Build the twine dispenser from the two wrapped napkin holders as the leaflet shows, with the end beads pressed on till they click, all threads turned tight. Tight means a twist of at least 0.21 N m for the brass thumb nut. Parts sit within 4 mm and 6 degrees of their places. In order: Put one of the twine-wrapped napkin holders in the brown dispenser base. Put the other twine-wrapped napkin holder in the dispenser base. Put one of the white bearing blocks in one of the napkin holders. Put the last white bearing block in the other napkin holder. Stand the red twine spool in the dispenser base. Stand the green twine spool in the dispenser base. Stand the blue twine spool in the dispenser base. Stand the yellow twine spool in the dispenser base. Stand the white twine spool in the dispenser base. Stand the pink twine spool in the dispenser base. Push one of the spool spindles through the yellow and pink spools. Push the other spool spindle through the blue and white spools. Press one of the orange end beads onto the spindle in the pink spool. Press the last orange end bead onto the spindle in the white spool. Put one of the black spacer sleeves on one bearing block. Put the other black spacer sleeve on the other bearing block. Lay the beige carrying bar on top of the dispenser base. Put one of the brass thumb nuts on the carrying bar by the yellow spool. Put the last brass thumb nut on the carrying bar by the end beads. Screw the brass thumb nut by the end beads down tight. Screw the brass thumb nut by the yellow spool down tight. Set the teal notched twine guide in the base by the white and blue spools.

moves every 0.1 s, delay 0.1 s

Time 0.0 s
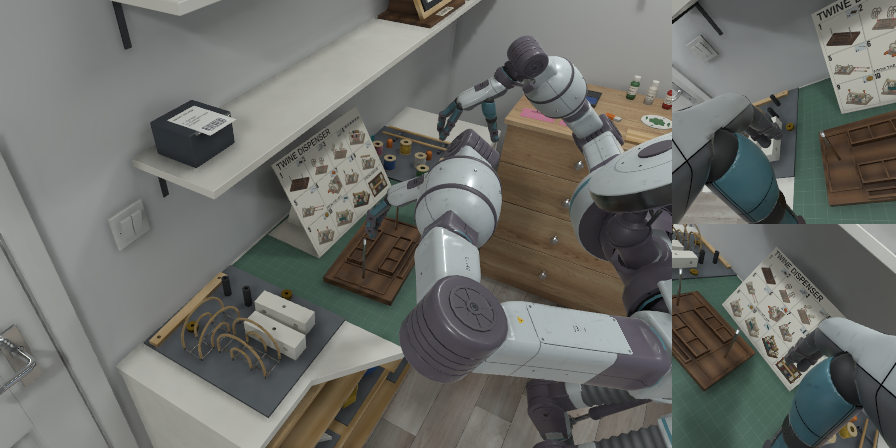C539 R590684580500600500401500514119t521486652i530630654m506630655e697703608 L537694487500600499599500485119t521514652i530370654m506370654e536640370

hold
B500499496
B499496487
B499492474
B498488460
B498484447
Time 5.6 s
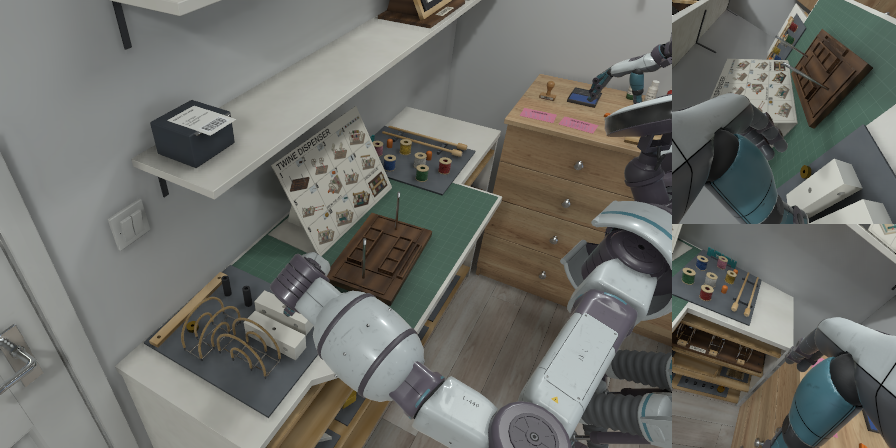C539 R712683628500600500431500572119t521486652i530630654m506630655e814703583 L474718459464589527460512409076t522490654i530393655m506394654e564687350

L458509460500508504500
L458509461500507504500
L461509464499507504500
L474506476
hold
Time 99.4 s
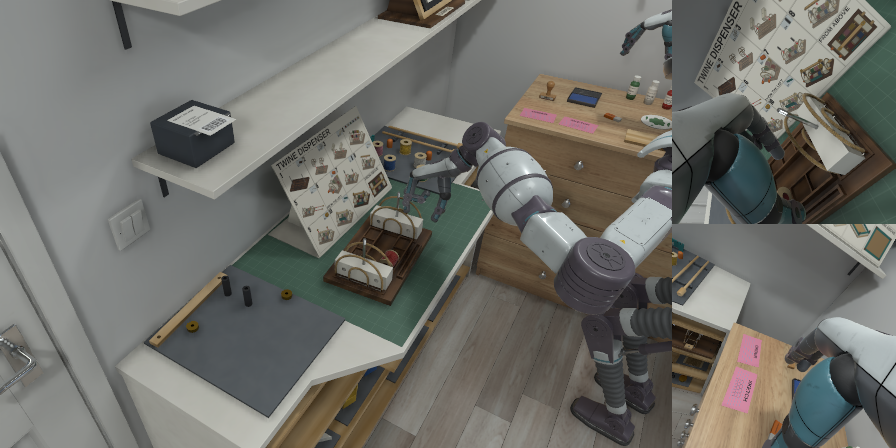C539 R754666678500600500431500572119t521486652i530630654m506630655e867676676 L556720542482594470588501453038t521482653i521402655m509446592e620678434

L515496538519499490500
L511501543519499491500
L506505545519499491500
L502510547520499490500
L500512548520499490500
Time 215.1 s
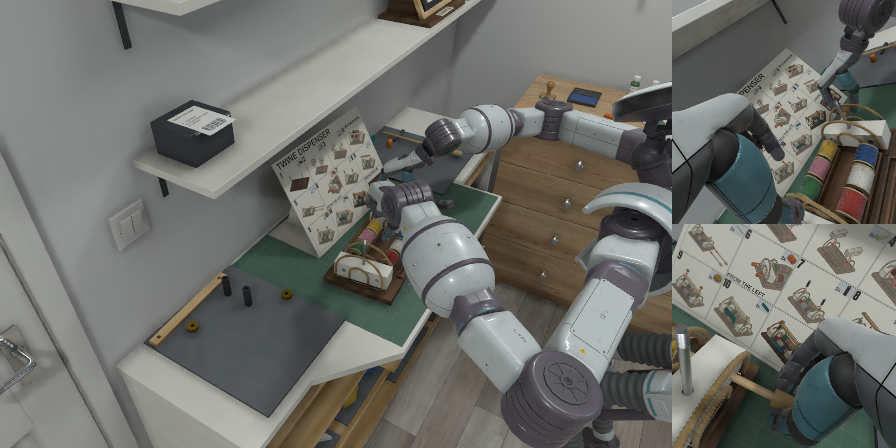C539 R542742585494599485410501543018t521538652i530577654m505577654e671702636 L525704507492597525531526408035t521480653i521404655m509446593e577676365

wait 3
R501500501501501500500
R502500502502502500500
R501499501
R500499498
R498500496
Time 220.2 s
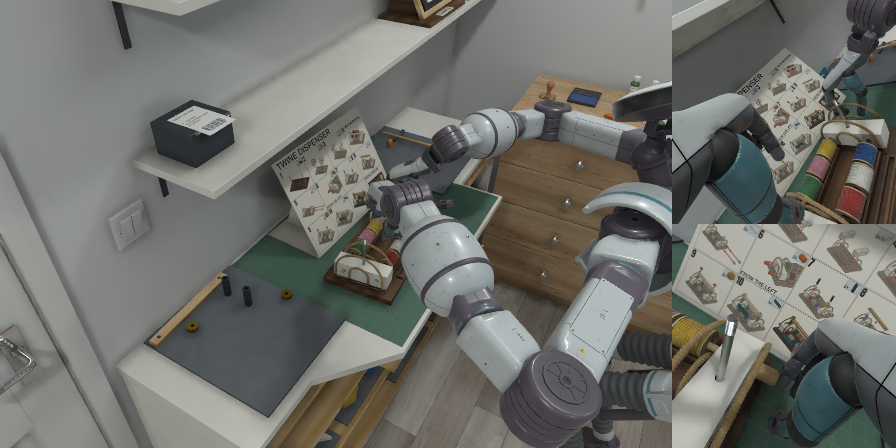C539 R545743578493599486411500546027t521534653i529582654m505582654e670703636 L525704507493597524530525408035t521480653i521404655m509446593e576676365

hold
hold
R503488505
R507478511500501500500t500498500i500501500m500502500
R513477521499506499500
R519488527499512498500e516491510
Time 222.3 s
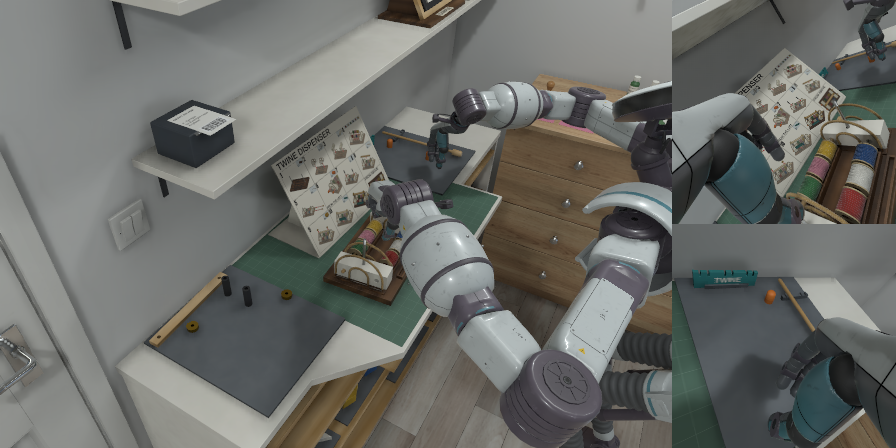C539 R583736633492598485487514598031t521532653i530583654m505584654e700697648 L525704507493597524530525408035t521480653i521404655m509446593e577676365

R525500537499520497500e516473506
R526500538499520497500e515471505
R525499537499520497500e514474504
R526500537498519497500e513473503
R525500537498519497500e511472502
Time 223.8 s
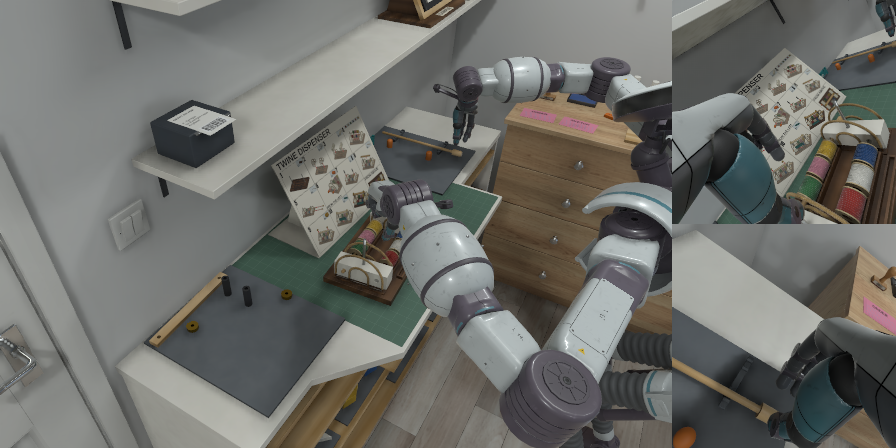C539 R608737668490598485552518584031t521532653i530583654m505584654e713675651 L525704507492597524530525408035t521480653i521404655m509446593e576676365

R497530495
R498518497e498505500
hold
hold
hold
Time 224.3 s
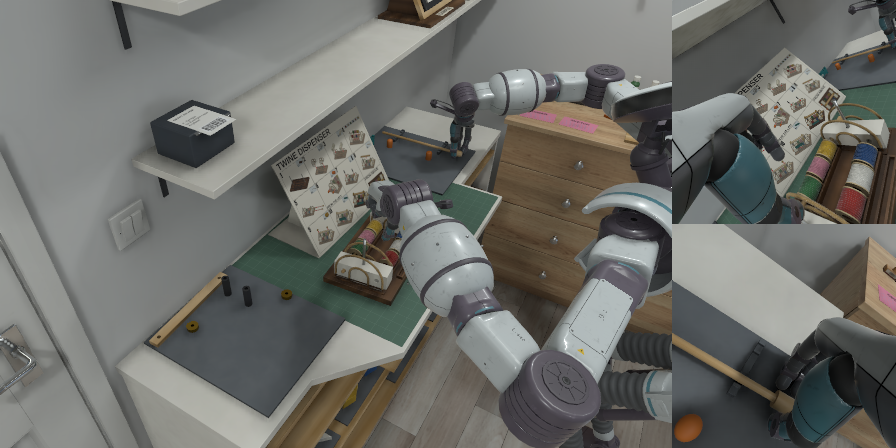C539 R607748666491598485551518584031t521532653i529583654m505584654e711680651 L525704507493597524530525408035t521480653i521404655m509446593e576676365

Rt500504500i500498500m500497500
Rt500507500i500495500m500493500
Rt500510500i500492500m500490500
Rt500504500i500496500m500495500
Rt500499500i500496501m501500500
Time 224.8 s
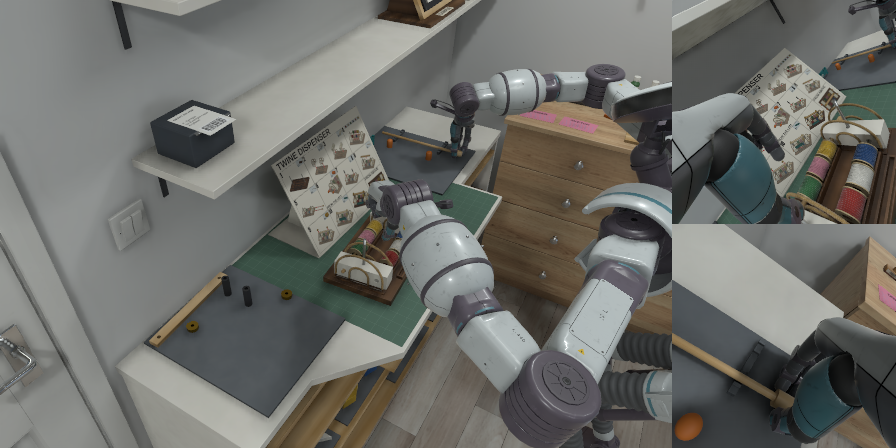C539 R607748666491598485551518584019t521538654i529577654m505577655e711680651 L525704507493597524530525408035t521480653i521404655m509446593e576676365

Rt501509497i500497499m501497498
Rt502518494i500491496m501494497
Rt503525492i500487495m500491497
hold
Rt502522493
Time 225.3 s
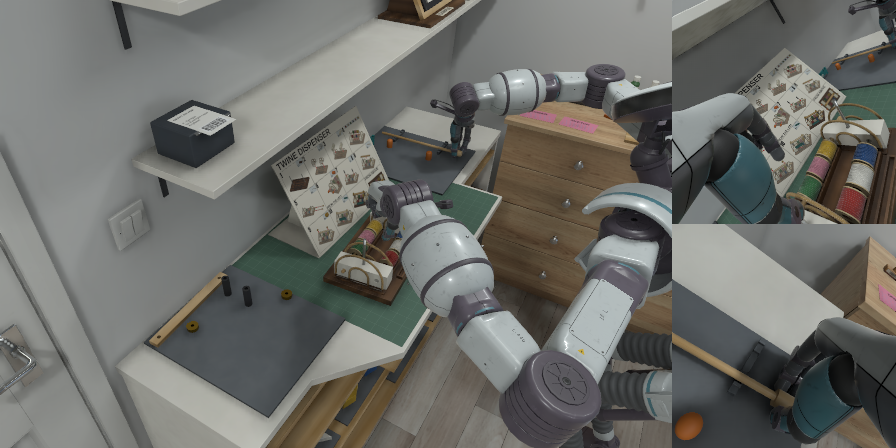C539 R606748666491598485551518584016t521540653i530576654m506577655e711680651 L525704507493597524530525408035t521480653i521404655m509446593e576676365

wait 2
R500492500
R500484500
R500477500
R500479500
R500487500
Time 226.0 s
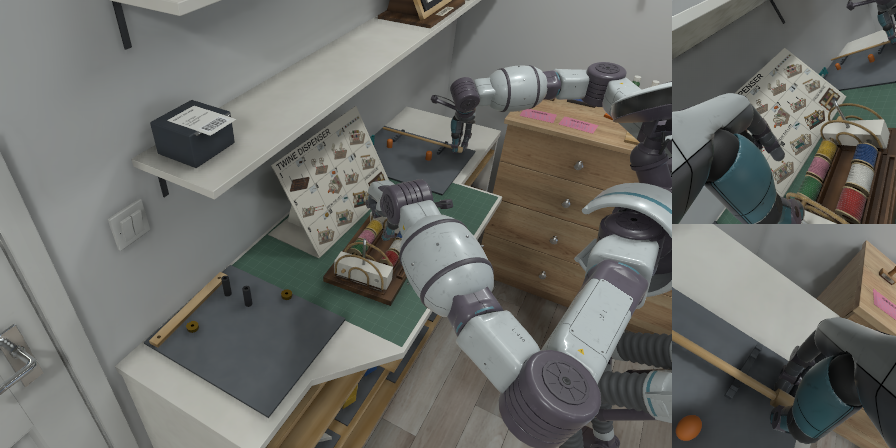C539 R607743666491598485551518584016t521540653i530576654m506577655e711678651 L525704507493597524530525408035t521480653i521404655m509446593e576676365

hold
R500500500
hold
hold
R500496495501493501500
R500493489502485501500e512494501
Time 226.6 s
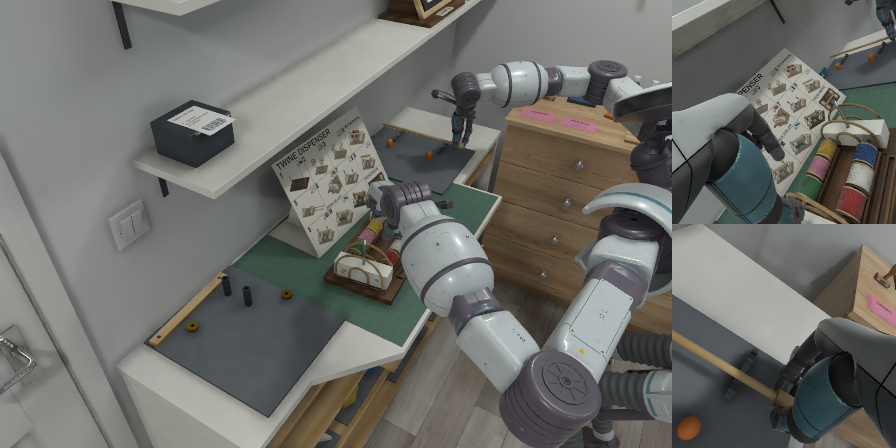C539 R607740666491598485551518584016t521540653i530576654m506577655e711677651 L525704507493597524530525408035t521480653i521404655m509446593e576676365

R501491485502480501500e515491501
R502491485502480501500e516492501
R502492486502480501500e516495501
R501492486502481501500e516496501
R501491486502481501500e517496501
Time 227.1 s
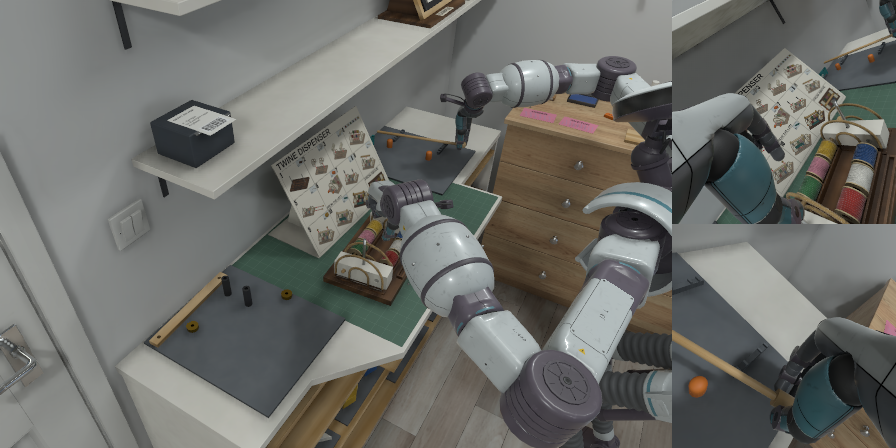C539 R607736660495599486523515596016t521540653i530576654m506577655e718674652 L525704507493597524530525408035t521480653i521404655m509446593e576676365

R502491486502480501500e515495500
R502491486502480501500
R501491486502480501500
R501494487502481501500
R501493488502481501500
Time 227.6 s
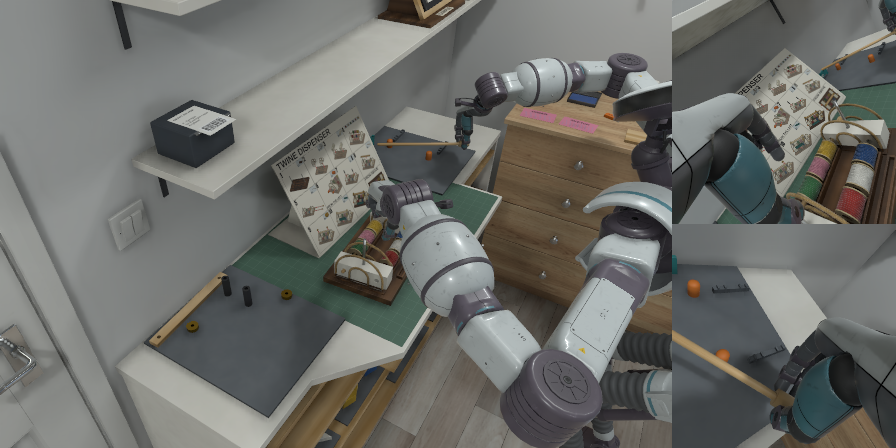C539 R608732653498599489489511599016t521540653i530576654m506577655e726672652 L525704507493597524530525408035t521480653i521404655m509446593e577675365

R501494488501480501500
R502495489501480501500e517497499
R501495490502480501500
R501495490502481502500
R501498486502481501500
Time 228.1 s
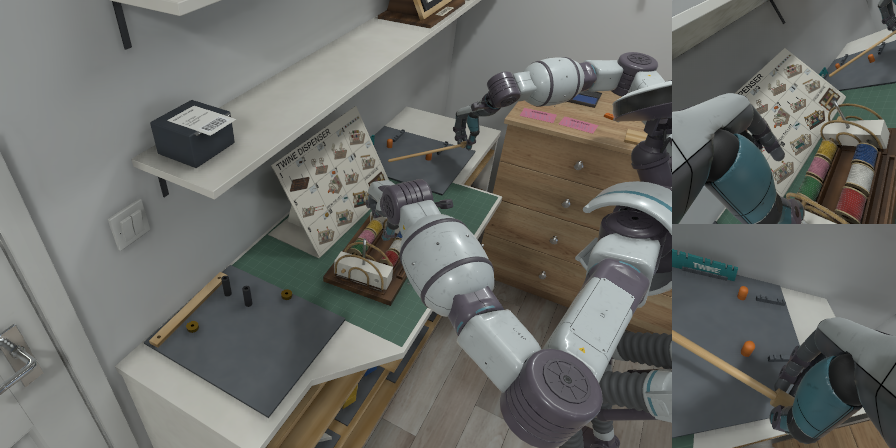C539 R608729647500600492456507590016t521540653i530576654m506577655e733671652 L525704507493597524530525408035t521480653i521404655m509446593e577675365

R500501482501480501500
R495508481501480501500
R488516484501480501500e501508501
R480523485502481501500e492508502
R474524485502481501500e485510502
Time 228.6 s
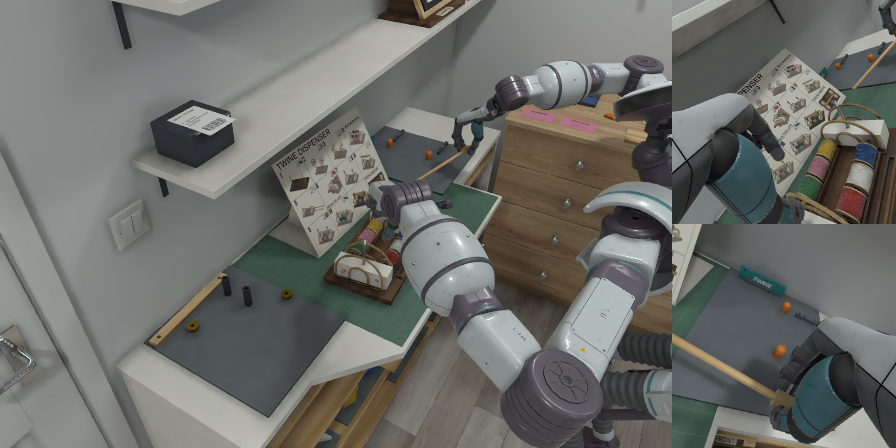C539 R607731639501600496428503569016t521540653i530576654m506576655e738674651 L525704507492597524530525408035t521480653i521404655m509446593e577675365

R471523483502481501500e481511502
R472521482501483501500e478510501
R478516481500489501500e481508501
R484507481e483504500
R492502488e490502500
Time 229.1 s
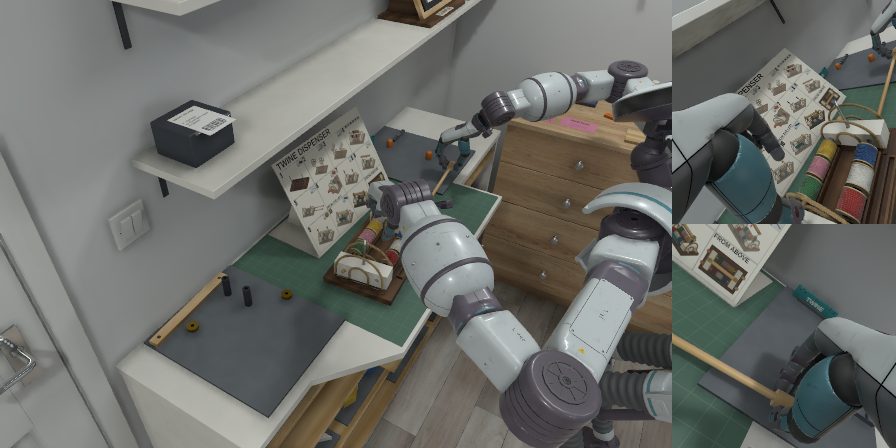C539 R594741631501600500411501546016t521540653i530576654m506576655e727678652 L525704507492597524530525408035t521480653i521404655m509446593e576676365

R497500495
hold
hold
hold
R499500499
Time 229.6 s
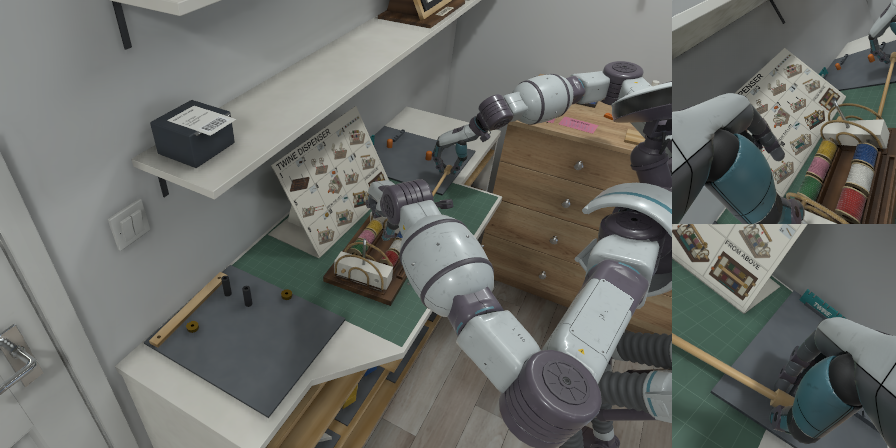C539 R592742628500600499411501545016t521540653i530576654m506576655e725679652 L525704507492597524530525408035t521480653i521404655m509446593e576676365

R498500497500501501500
R498500495
R498500494499501500500
R497500494
R497500495
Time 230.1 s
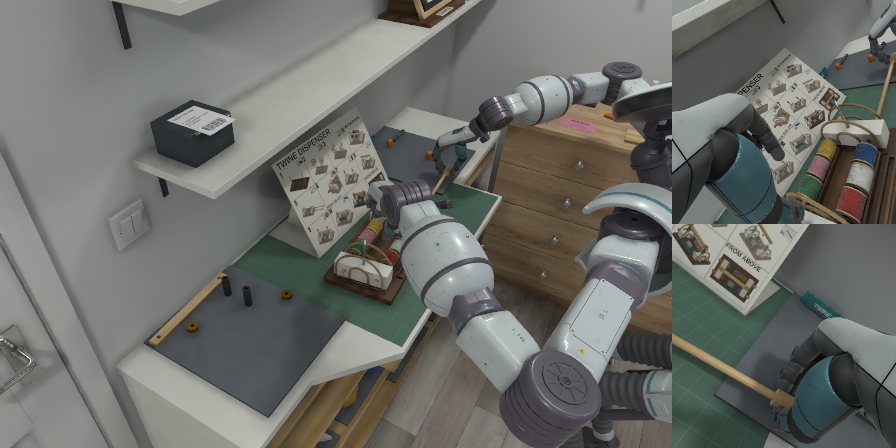C539 R591742626500600499411500546016t521540653i530576654m506576655e724679652 L525704507492597524530525408035t521480653i521404655m509446593e576676365

R497500495
R498499495
R497500494500500501500
R497500495
R497500495
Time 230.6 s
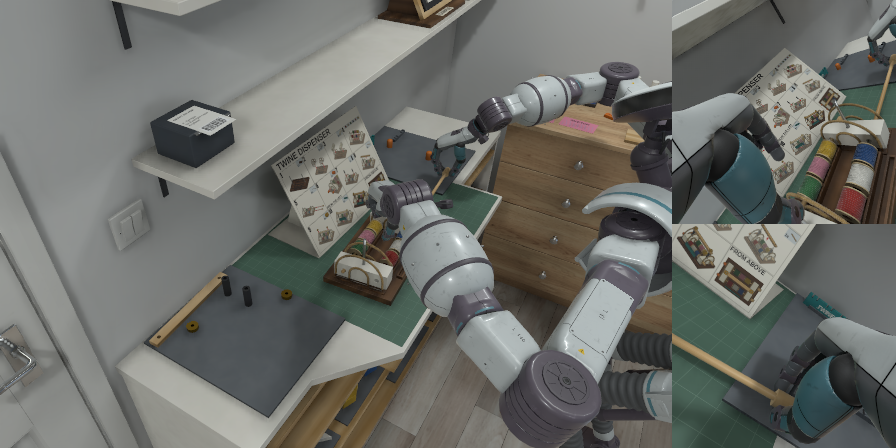C539 R589742624499600498412500547016t521540653i530576654m506576655e722679652 L525704507492597524530525408035t521480653i521404655m509446593e576676365

R497499495
R500500500
R501500501
hold
hold
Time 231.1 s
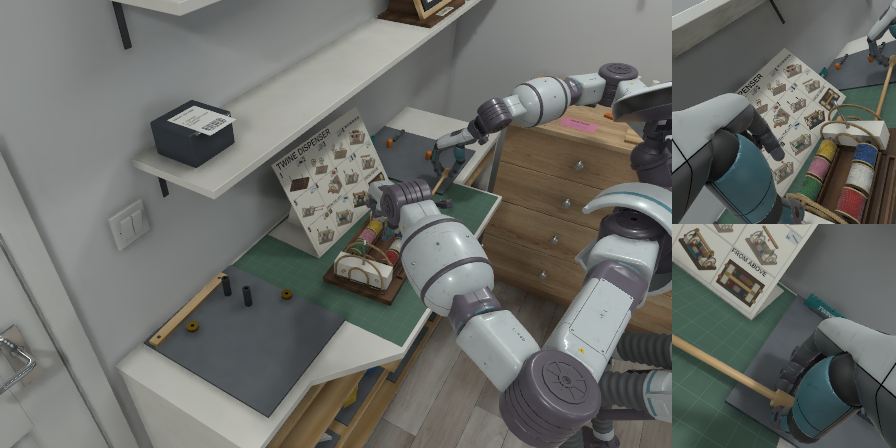C539 R589742623499600498412500547016t521540653i530576654m506576655e721680652 L525704508493597524530525408035t521480653i521404655m509446593e576676365

hold
hold
R501500503
R503499505t504521493i500486495m501491496
R504499507499500499500
R504500507
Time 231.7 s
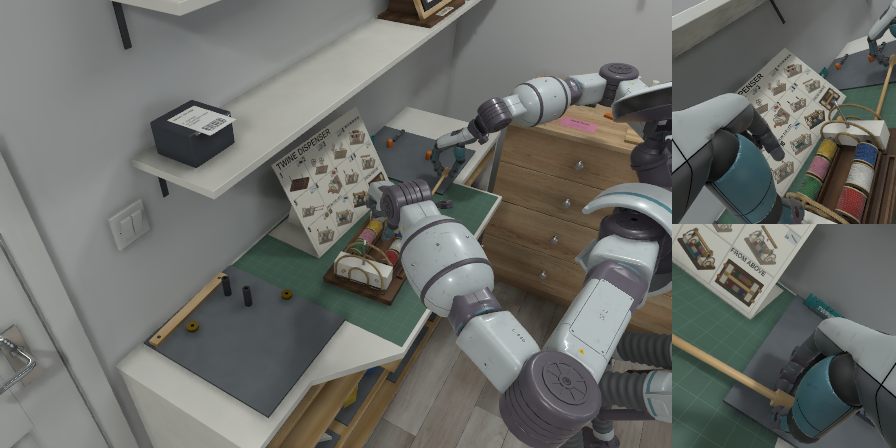C539 R589742624499600498412500547016t521540653i530576654m506576655e722680652 L525704507493597524530525408035t521480653i521404655m509446593e576676365

hold
R501500502
hold
hold
hold
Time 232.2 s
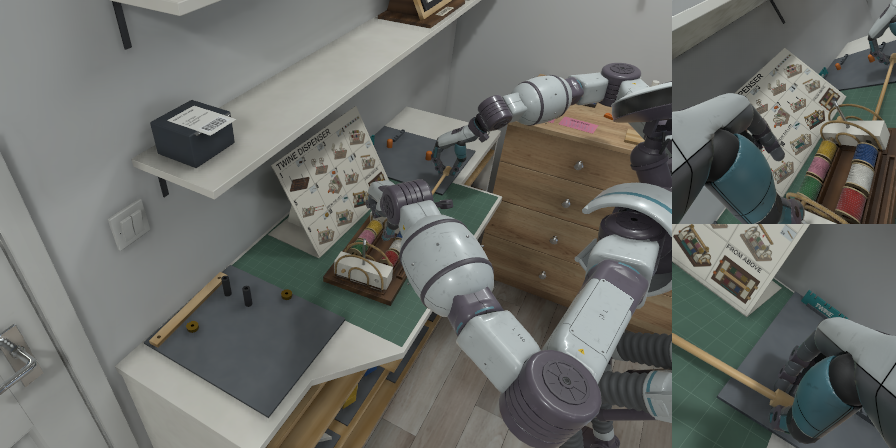C539 R591742626500600498412501547016t522540653i530576654m506576654e724680652 L525704507493597524530525408035t521480653i521404655m509446593e576676365

R500500499
R499500497501500500500
R498500496
R497500495501500500500
R497500495
R498500495
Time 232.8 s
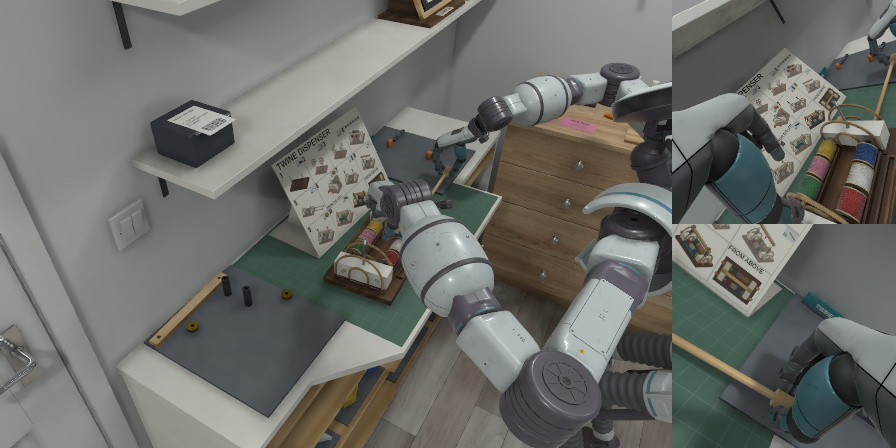C539 R590742625500600499412501547016t522540653i530576654m506576654e722680652 L525704507493597524530525408035t521480653i521404655m509446593e576676365

R498500495
R498500495
R497500495
R500500500
hold
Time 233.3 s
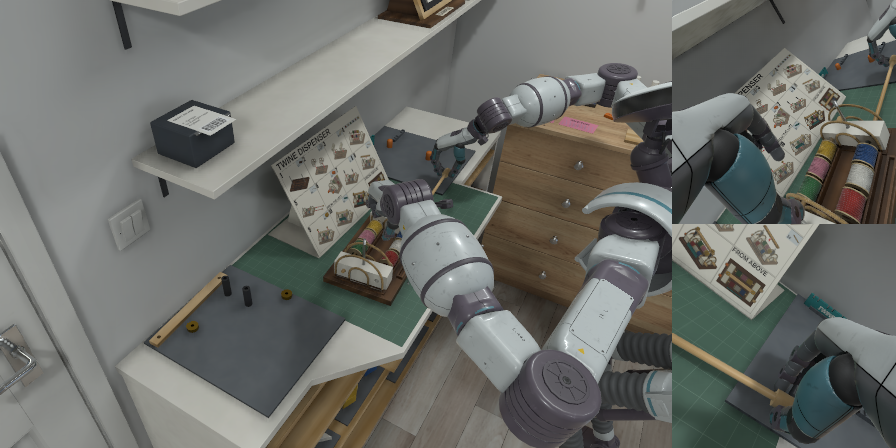C539 R589742623500600499412500547016t522540653i530576654m506576654e721680652 L525704508492597524530525408035t521480653i521404655m509446593e576676365

hold
hold
hold
hold
R501500502
R502500505
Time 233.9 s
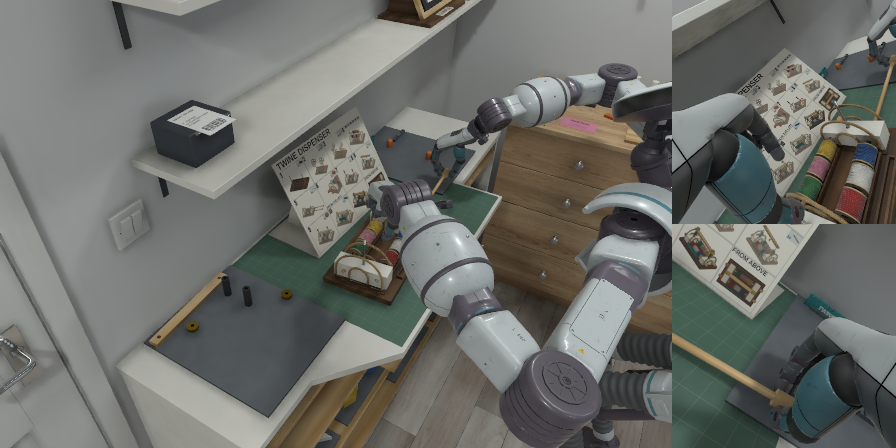C539 R589742623500600499412500547016t522540653i530576654m506576654e721680652 L525704507493597524530525408035t521480653i521404655m509446593e576676365

R503500507
R503500506
R502500504
hold
hold
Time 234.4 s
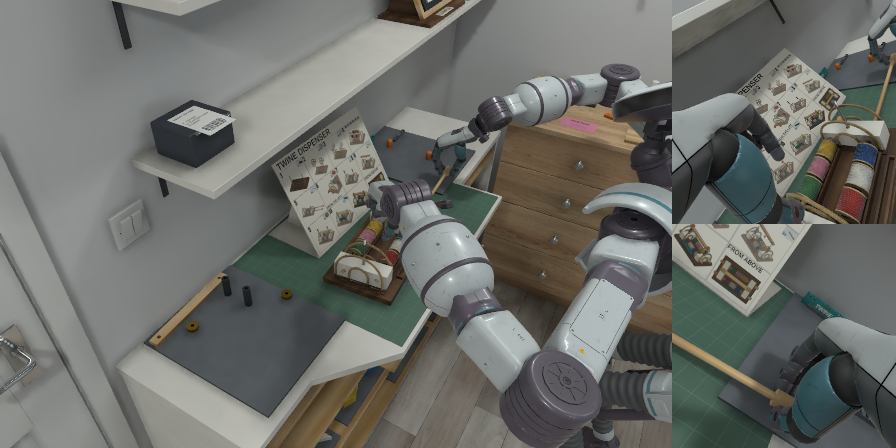C539 R590742626500600499411500547016t522540653i530576654m506576654e723680652 L525704507493597524530525408035t521480653i521404655m509446593e576676365

hold
R499500500
R498500499
R496500498
R496500496
R497500496
R498500495
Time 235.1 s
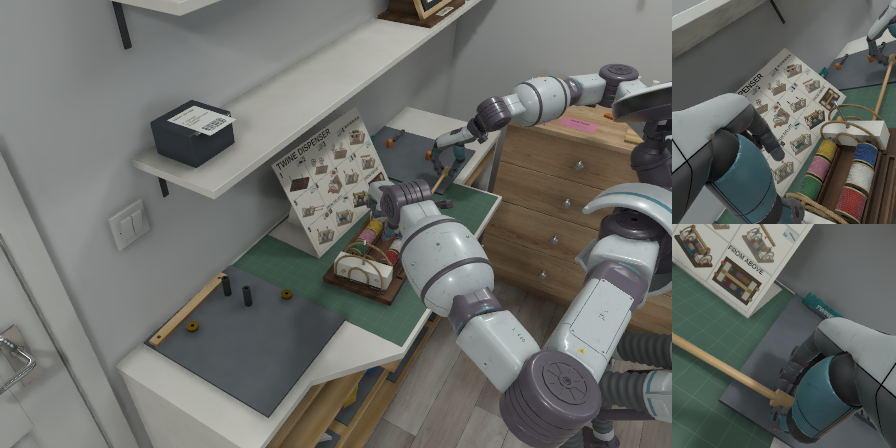C539 R589742625500600499412501547016t522540653i530576654m506576654e722681652 L525704507492597524530525408035t521480653i521404655m509446593e576676365

R498500495
R497500495
R500500500
hold
hold
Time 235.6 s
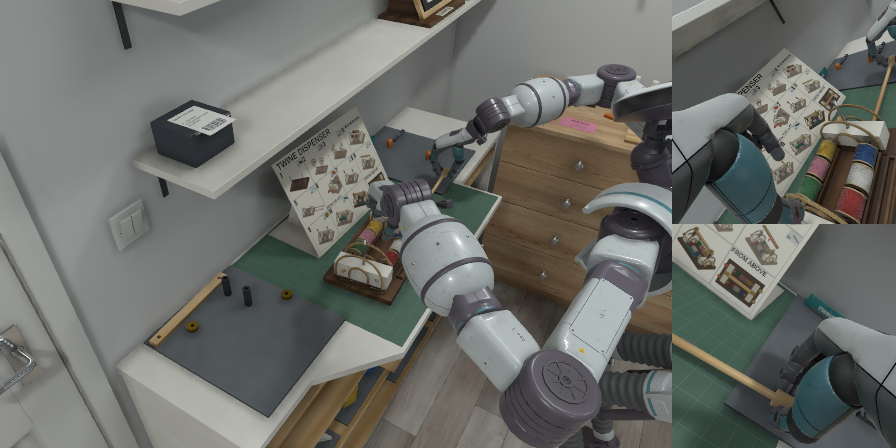C539 R588742624500600499412501547016t522540653i530576654m506576654e720681652 L525704508492597524530525408035t521480653i521404655m509446593e576676365

hold
hold
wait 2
R501500502
R502500505
R503500507
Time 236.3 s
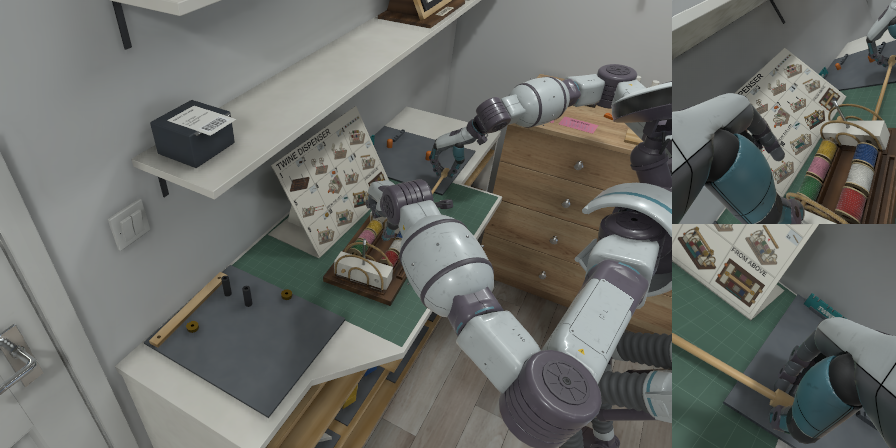C539 R589742624500600499412500547016t522540653i530576654m506576654e721681652 L525704507493597524530525408035t521480653i521404655m509446593e576676365

R503499506500499501500
hold
hold
R500500501
hold
hold
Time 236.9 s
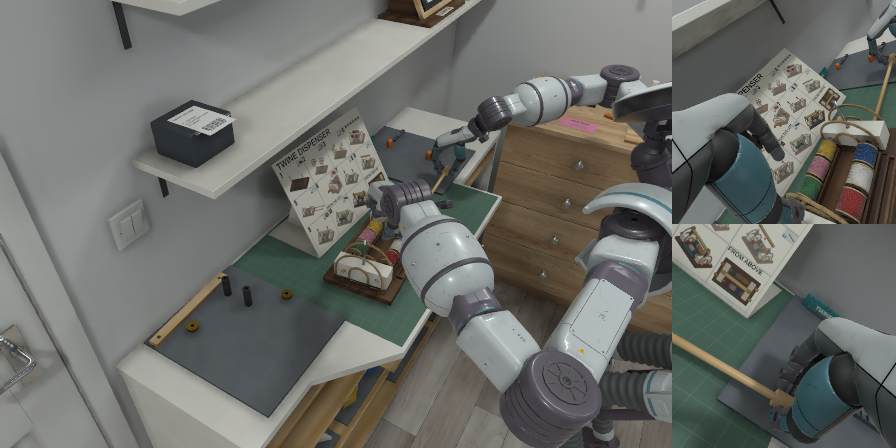C539 R590742626499600499411500546016t522540653i530576654m506576654e723681652 L525704507493597524530525408035t521480653i521404655m509446593e576676365

R500500500
R500500499
R501500498
R502501496500501499500
R502501495
R501500494
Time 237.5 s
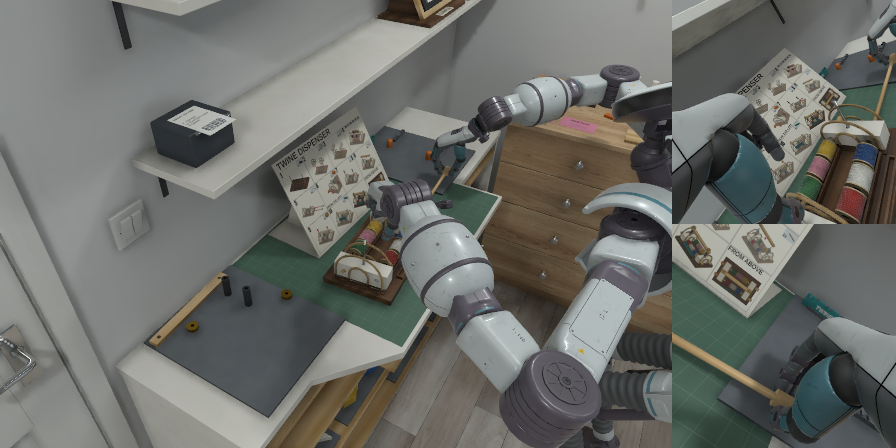C539 R590742626500600499411500546016t522540653i530576654m506576654e723681652 L525704507493597524530525408035t521480653i521404655m509446593e576676365

R499500494
R498500495
R497500495t502522493m500492497
R497500495
R500500500
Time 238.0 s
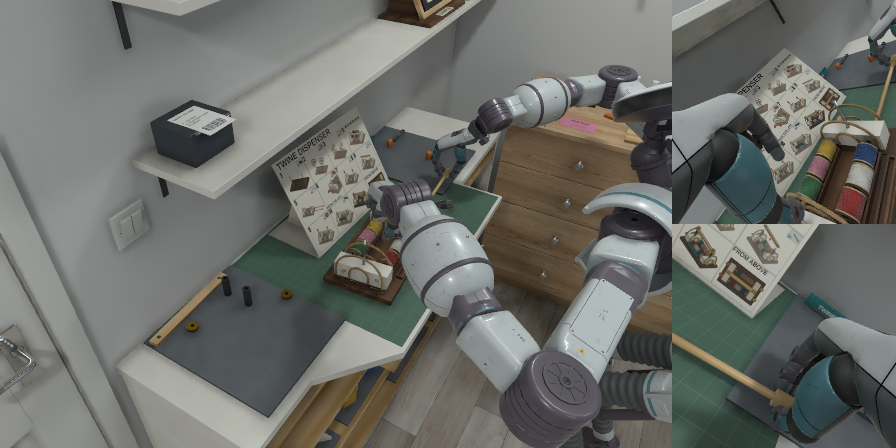C539 R590742623500600499412500547016t522540653i530576654m506576654e721681652 L525704507493597524530525408035t521480653i521404655m509446593e576676365

R501500500500500500500
hold
hold
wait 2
R500500501
R501499503
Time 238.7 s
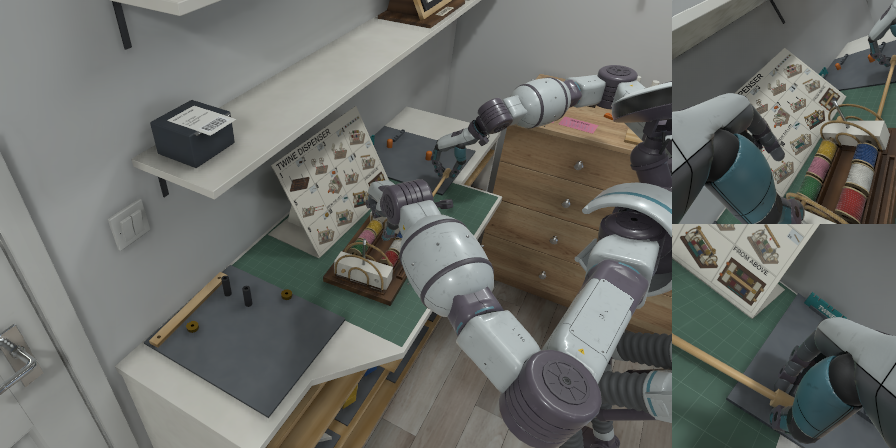C539 R590742623500600499412500547016t522540653i530576654m506576654e721682652 L525704507493597524530525408035t521480653i521404655m509446593e576676365

R502499505
R503499506
R503500506
R502500504
hold
